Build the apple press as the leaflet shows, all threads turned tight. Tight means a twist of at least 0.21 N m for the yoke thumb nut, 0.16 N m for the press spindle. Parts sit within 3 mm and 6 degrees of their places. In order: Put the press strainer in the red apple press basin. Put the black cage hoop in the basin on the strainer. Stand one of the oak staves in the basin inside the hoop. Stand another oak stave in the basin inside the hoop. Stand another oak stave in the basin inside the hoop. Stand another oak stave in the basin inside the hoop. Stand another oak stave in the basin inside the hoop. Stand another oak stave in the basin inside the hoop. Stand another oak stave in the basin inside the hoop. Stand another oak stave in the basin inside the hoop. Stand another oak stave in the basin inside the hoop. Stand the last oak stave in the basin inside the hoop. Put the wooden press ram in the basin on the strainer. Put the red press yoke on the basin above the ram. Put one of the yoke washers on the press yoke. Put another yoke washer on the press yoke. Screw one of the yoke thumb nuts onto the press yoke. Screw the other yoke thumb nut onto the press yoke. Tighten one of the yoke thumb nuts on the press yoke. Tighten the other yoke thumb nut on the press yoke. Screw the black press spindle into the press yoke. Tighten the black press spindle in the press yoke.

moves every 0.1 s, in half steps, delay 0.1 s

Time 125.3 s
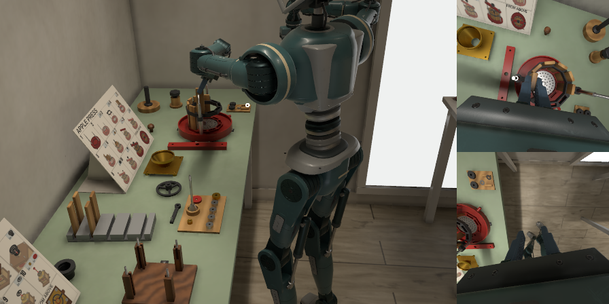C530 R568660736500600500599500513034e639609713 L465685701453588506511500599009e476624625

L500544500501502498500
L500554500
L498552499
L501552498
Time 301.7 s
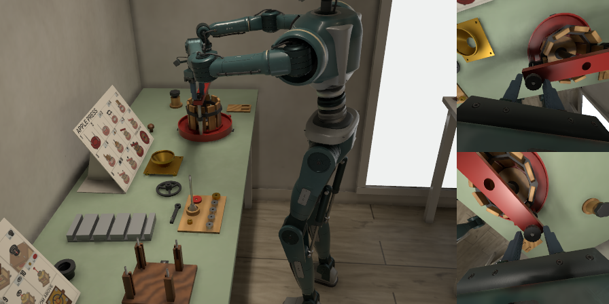C530 R471687746501600498412501548042e545624750 L465686691501600500546499589042e479628617

R500500500500380500500 L500500500500380500500
R500500500498380501500 L500500500500380500500e498496501
R500500500498380501500 L500500500500380500500
R500500500500380500500 L498498501500380500500
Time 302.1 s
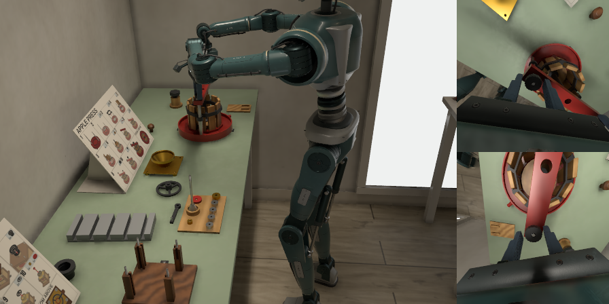C530 R471687746500600498407500462042e545624750 L465686691501600501460500592042e479628617

R500498500500380500500 L500500500499380498500
R500500500498382501500 L500500500499382498500
R500500500498420501500 L500500500498420501500
R500502500500466500500 L500500500498466501500
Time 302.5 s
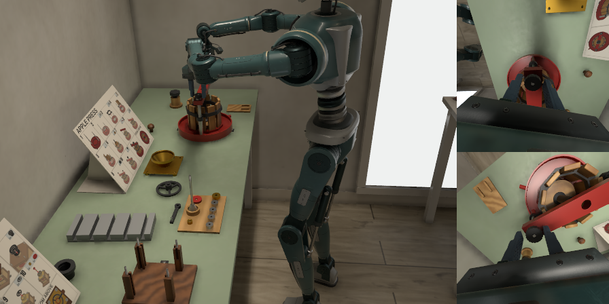C530 R471687746500600498470498405042e545624750 L465686692501600500404501528042e479629617

hold
hold
R500500500500502500460 L500500500500502500460
R500500500500502500460 L500500500500502500460
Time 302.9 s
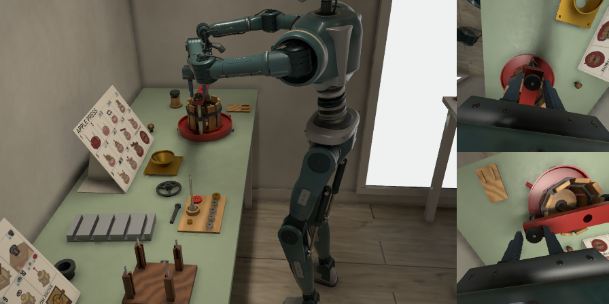C530 R471687746500600498485498401042e545624750 L465686692500600500401500513042e479629618

R500500500500500500463 L500500500500500500460
L500500500500500500466
R501500504500504500500 L500500500500504500500
R501500504502540499500 L500500500500540500500
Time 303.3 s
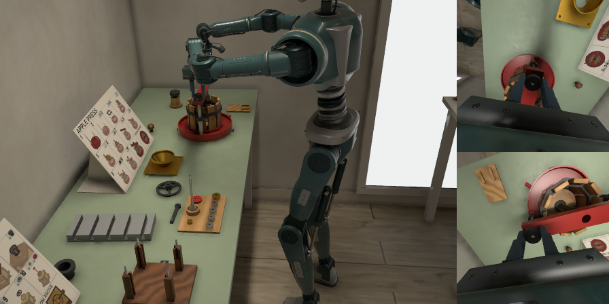C530 R471687745500600498485498401031e545624750 L465686691500600500401500513031e479629618

R501500504502588499500 L500500500500586500500
R501500504502614499500 L500502500502612499500
R502500506502622499500 L500502500502620499500
R502500506502622499500 L500502500500620500500
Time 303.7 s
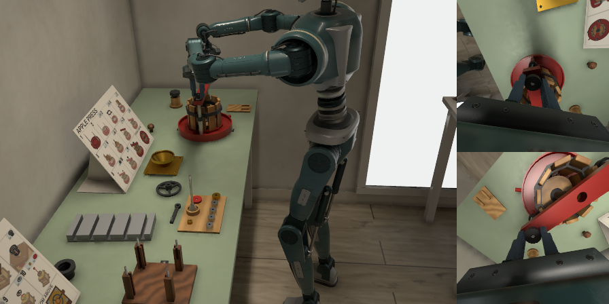C530 R471687745500600498438498422031e545624750 L465686691500600500421500561031e479629617

R502500506502622499500 L500502500500620500500
R502500506503622498500 L502502499500620500500
R502500506503624498500 L502502499500620500500
R502500506503624498500 L502502499500620500500
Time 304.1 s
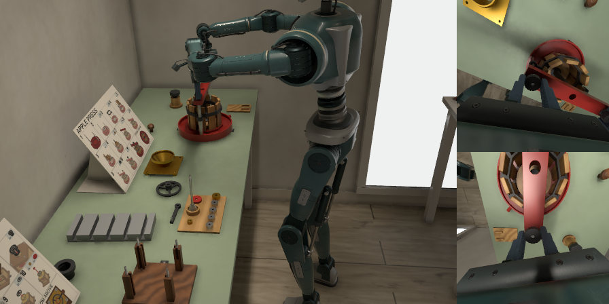C530 R471687745500600498400500498031e545624750 L465686692501600500497500600031e479627617

R503500505502622499500 L502502499500622500500
R502500503502622499500 L502502499502622499500
R502500503501622497500 L501502497502620499500
R501500504501622497500 L501502497500620500500
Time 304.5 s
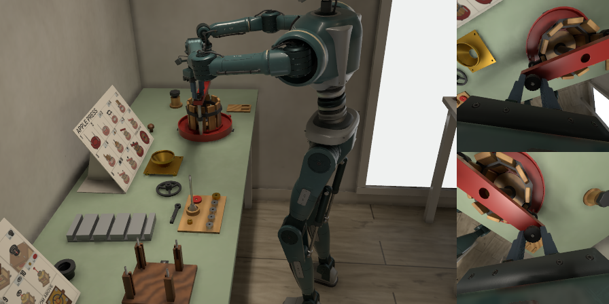C530 R471687746500600498436502577031e545625750 L465686692501600500576499565031e479626618

R501500504502622499500 L501502497500620500500
R501500504502622499500 L501502497500620500500
R501500504502622499500 L499502496500620500500
R501500504502622499500 L499502496500620500500
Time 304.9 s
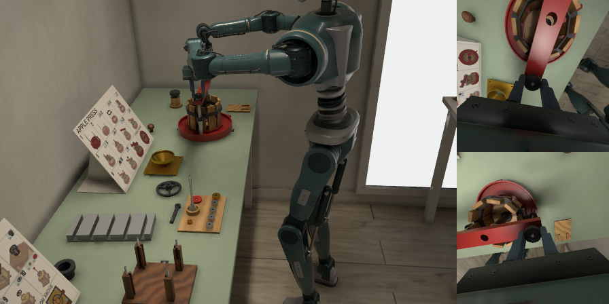C530 R471687745501600498519502598031e545625750 L465686692501600501598499482031e478626618

R501500504502622499500 L499502496498620501500
R502500506502622496500 L498502497498620501500
R502500506502622496500 L498502497498620501500
R502500506503622498500 L498502497500620500500
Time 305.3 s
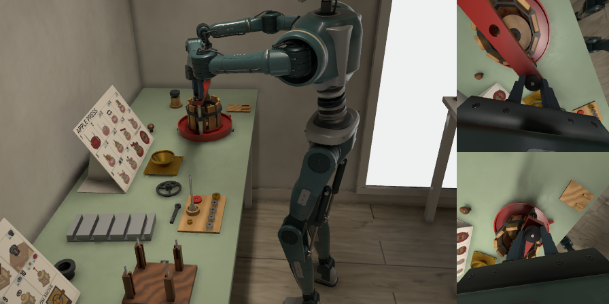C530 R471687745500600497593501537031e545626750 L465686692501600500539500408031e478625618

R502500506503622498500 L498502497500620500500
R503500508502622496500 L496502498500622500500
R503500508501622497500 L497502499500620500500
R504500507501622497500e499494503 L497502499501620502500
